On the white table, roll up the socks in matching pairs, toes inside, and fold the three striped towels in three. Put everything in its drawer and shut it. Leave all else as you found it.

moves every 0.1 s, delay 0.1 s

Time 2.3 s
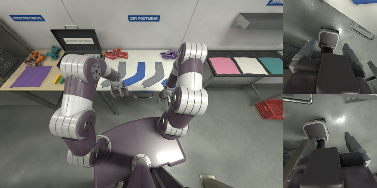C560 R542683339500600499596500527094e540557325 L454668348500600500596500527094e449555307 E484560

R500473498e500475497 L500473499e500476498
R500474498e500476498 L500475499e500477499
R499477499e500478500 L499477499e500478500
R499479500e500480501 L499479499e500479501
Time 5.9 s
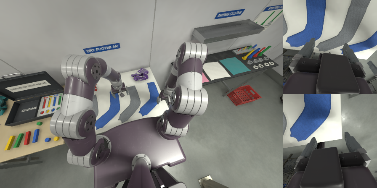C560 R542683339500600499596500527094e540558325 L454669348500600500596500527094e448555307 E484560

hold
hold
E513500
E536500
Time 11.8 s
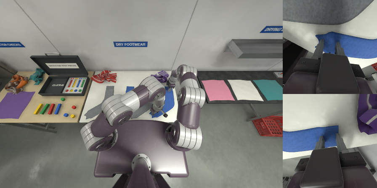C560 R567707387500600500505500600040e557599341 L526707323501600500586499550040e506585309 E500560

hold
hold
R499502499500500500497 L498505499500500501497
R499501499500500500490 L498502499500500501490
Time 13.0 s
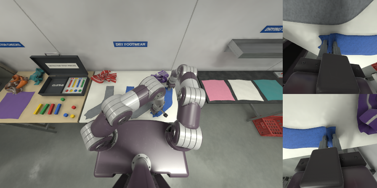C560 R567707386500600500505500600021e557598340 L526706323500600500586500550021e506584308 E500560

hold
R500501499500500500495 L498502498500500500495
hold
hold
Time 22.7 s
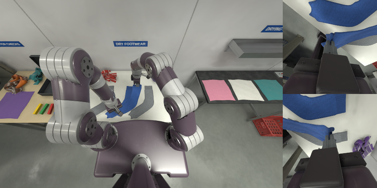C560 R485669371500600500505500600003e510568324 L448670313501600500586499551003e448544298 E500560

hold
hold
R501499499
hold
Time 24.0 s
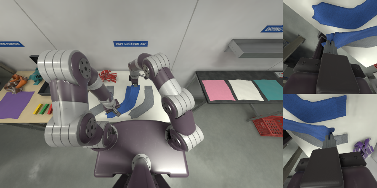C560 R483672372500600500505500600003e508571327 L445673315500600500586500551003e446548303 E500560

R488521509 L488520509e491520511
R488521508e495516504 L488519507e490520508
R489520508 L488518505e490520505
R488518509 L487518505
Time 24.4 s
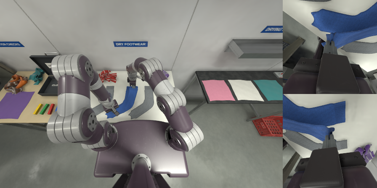C560 R478683375500600500505500600003e504582330 L441683318500600500586500551003e442558307 E500560

R489521509 L487520505500500500500
R488521511 L485520507
R488524511 L484522507
R489523509 L487522506
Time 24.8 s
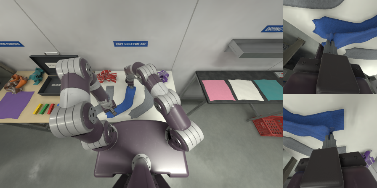C560 R473691380501600499505500600003e501594333 L434691321500600499586500551003e436565314 E500560

R490522507 L490520505
R492519503 L495518505
R495517500e498515500 L499516504e505521484
R497514497 L501513504
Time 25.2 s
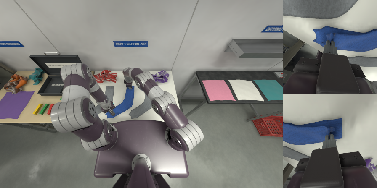C560 R469700383501600500505500600003e500606333 L430700323500600499586500551003e434575313 E500560

R498512495e500518497 L502510503
Re502518495 L502507501
R500502499e503511496
Re500499500
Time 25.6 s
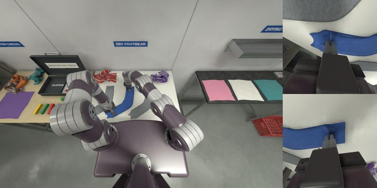C560 R468704382501600500505500600003e499610333 L431704325500600500586500551003e435578313 E500560

Re500499501
hold
Re500501501
hold
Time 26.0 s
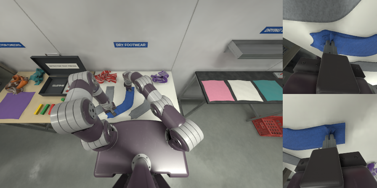C560 R468706382500600500505500600003e499611333 L431706325500600500586500551003e435580313 E500560

hold
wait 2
R502499499
R503499499e504508497 L501498499
Re500499502
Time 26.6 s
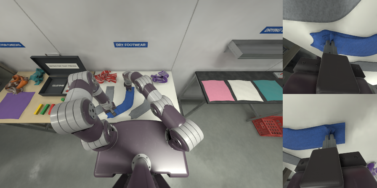C560 R468706382500600500505500600003e499611333 L431706325500600500586500551003e435580313 E500560

Re500498501
Re500499501
R501499498e500502500
hold
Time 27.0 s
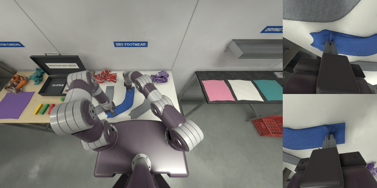C560 R468705382500600500505500600003e499610333 L431705325500600500586500551003e435579313 E500560

hold
hold
R501501499 L501502499
R501503499500500500510 L501505499500500500510
R501503499500500500506 L501504499500500500506
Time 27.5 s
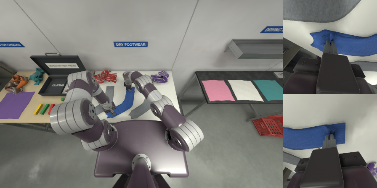C560 R468706382500600500505500600006e499611333 L431706325500600500586500551003e435580313 E500560

R501501500 Le499502498
R501499500500500501497
hold
R501499499500500500505 L500499499
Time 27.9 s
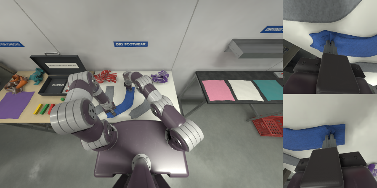C560 R468706382500600500505500600004e499611333 L431706325500600500586500551009e435580313 E500560

hold
hold
L501500499
hold
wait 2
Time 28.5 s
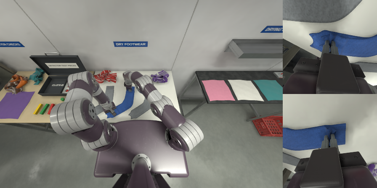C560 R468706382500600500505500600009e499611333 L430706325500600500586500551009e435580313 E500560

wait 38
R501499499500500500508 L501499499500500500508
R501499500 L500499499
R501500502500500500508 L499500498500500500517
R501500503 L497500497
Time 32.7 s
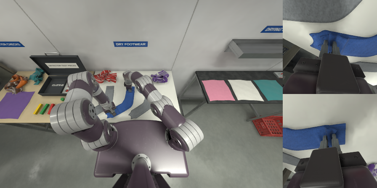C560 R468706383500600500505500600025e499612333 L430706325500600499586500551026e434580313 E500560

R501500503500500500509 L497500497500500500508
R501499504 L496500496
R501499505501500501508 L496499496500500500509
L495499495
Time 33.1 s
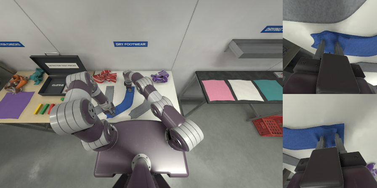C560 R468706385500600500505500600042e500615333 L428706324500600500586500550042e433580312 E500560

L495500495
R501499499 L497500496
hold
hold
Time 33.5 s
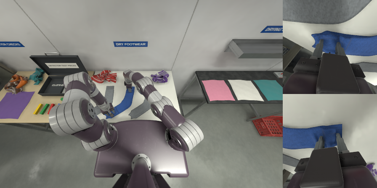C560 R468706385500600500505500600042e500615334 L427706322500600500586500551043e431580311 E500560

R501484493 L501489499
R503468487 L500481499
R508461485 L499483499501499500500
R515463486 L498491498501497500500
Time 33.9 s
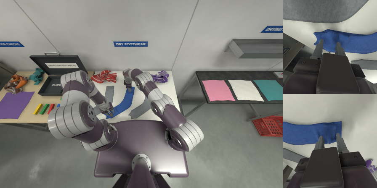C560 R469696381499600501505499600042e500599333 L426701322500600500586500551043e432575309 E500560

R524466489 L497496497500497500500
R532468490499500499500 L496497497500497501500
R538473492 L497498497500497501500
R540478494 L497498497500497500500
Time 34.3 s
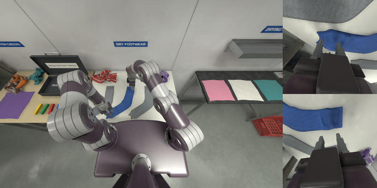C560 R481684378500600501505499600042e506580331 L425699321500600500584500555043e431574308 E500560

R540484496
R540488498
R541490499 L501499499
R543491499
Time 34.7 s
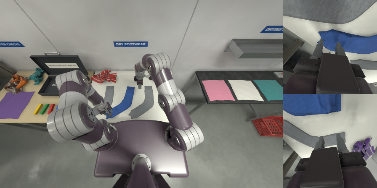C560 R497678377499600500505500600042e516571331 L424699321500600500583500556043e430574308 E500560

R546493499
R548494499
R550495499
R549497499
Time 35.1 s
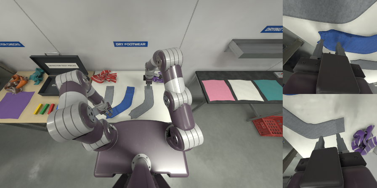C560 R517676377499600500505500600042e527566332 L424699321500600500583500556043e430574308 E500560

R532498499
R512499499
hold
hold
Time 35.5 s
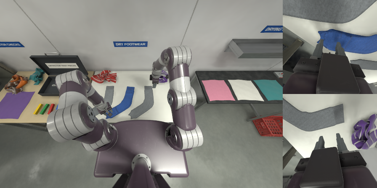C560 R524676376500600500505500600042e531565332 L424699321500600500583500556043e430574308 E500560

R501499499
L499500498
L493503495502499498500
L486506492504498495497
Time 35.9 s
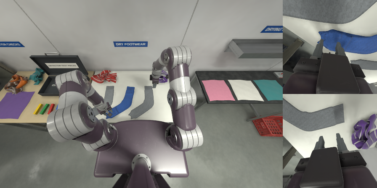C560 R524676376500600500505500600042e531565332 L422700320501600501582499557043e428575306 E500560

Re500500500 L486508492505498493500e490515473
Re501500500 L490509494505498494500e489514484
L496512497503499496500e490513498
L499512499501500499500
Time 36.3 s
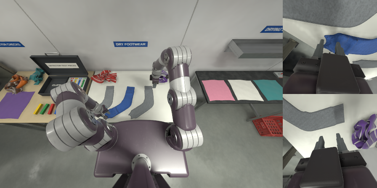C560 R525675377500600500505500600042e532565333 L418704319510599507580488558040e424581299 E500560

L500508500
hold
hold
hold
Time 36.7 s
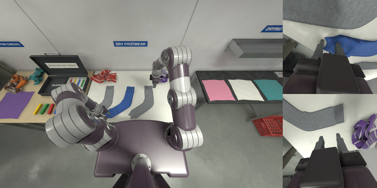C560 R524675377500600500505500600042e531564332 L418706319510599507580488558039e423582299 E500560

L500501499501500499493
L500501500502500498485e498502498
L501500500502500497500e495502500
L501500500502500497490e496501499
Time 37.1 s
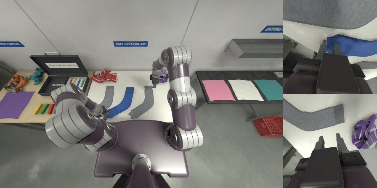C560 R525675377500600500505500600042e532565333 L418706319512599509580485558025e423583299 E500560

L501500500502500498490e497502498
L501500499502500498494
L501500499502500498500
L501500499502500497494
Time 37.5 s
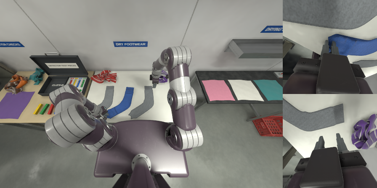C560 R525676376500600500505500600042e531565332 L418706319515598511579481558008e422583297 E500560

hold
L501500499501500498500
hold
hold
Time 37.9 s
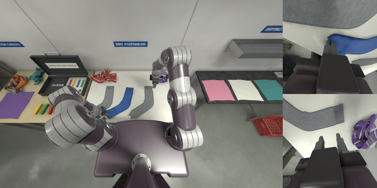C560 R525676376500600500505500600042e532565332 L418706319518598513579478557004e421584296 E500560

hold
Re500500500 L501497498497500505500e499492513
L501493498493500509500
L501491499491501511500
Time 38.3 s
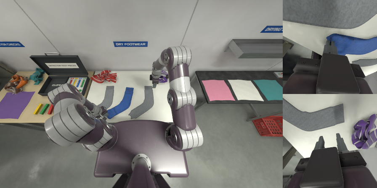C560 R525676377500600500505500600042e532565332 L418705318512599509580486558004e421580301 E500560

L501491500492500512500
L501493500492500512500
L501494500492500512500
L502495500491500511500
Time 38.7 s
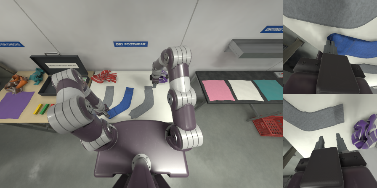C560 R525676376500600500505500600042e532565332 L418702319494600497581506559004e424575316 E500560

L502495501492500511500
L503496501492500511500
L505496501492500511500
L506496502492501511500
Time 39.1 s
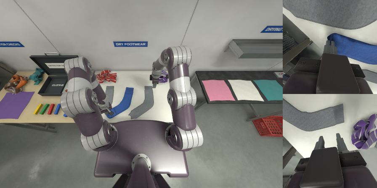C560 R525676376500600500505500600042e532565332 L419700319479597485578526557003e431575331 E500560

L506496503492500512500
L507497503492500512500
L507498503493500510500
L505499502495500506500
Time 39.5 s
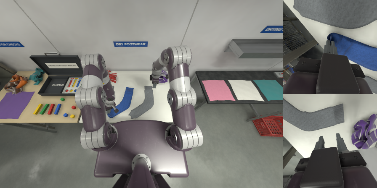C560 R524676376500600500505500600042e531565332 L422699321464589474572545553003e443578338 E500560

hold
hold
hold
hold
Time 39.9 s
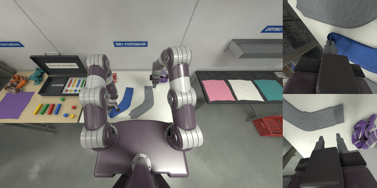C560 R525676376500600500505500600042e532565332 L422699321462588472571547552003e445579339 E500560

L503500501497500505500
L506500504494500509500
L509500505493500510500
L508500505493500510500
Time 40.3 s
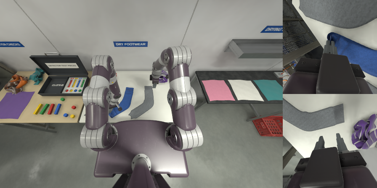C560 R525676376500600500505500600042e531565332 L424699323454582466566557548003e452583341 E500560

L507501505493500511500
L507502504493500510500
L507503504493501509500
L507504504494501508500
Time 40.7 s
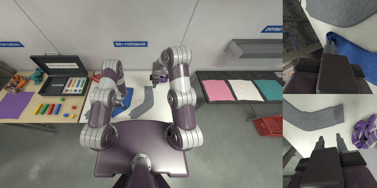C560 R524676376500600500505500600042e531565332 L427700325443570458557571541003e460591343 E500560

L507506504495500508500
L506507503495500507500
L503505501497500505500
hold
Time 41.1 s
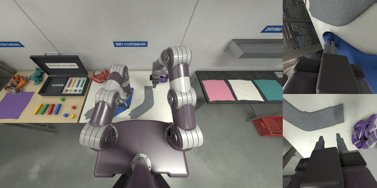C560 R524676376500600500505500600042e531565332 L430702327436561453550579536003e465599343 E500560

L500500499
hold
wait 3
L499499499
hold
